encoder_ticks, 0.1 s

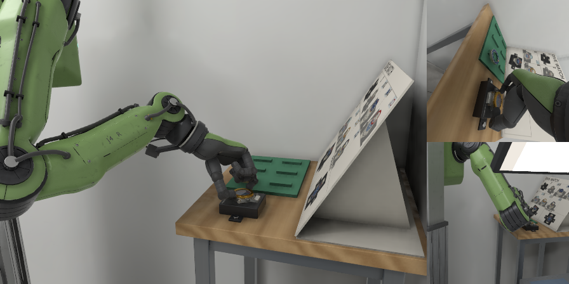R joints -25 42 137 -68 0, 379 -332 30, 22 -57 -79, 93 36 0, 22, tips 16 21 106, 17 72 107, 7 44 69, -10 40 61. Torso joints 715. Base. Camera 58 -939 331, 38 89 -27, 92 -40 -3
1761,2530,3611,1277,2051,22,16,21,106,17,72,107,7,44,69,-10,40,61,715,0,0,2048

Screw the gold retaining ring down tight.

1830,2469,3606,1148,2103,7,17,25,105,17,67,106,7,44,66,-10,41,59,715,0,0,2048
